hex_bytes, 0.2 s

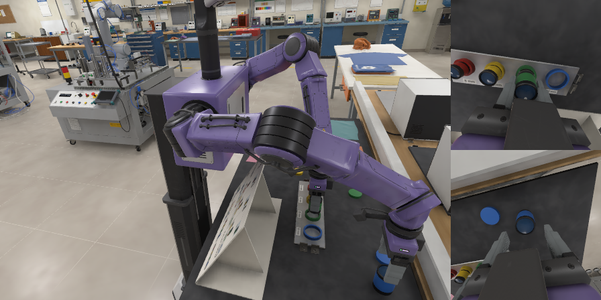R 367 604 429, 0 100 0, -32 0 -95, 75. L 266 633 697, 0 100 0, -32 0 -95, 41. Base. Camera 1502, -4 50 87, 100 7 0

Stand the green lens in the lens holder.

80980B83680080080032D7F180782B8008008009E8800800800
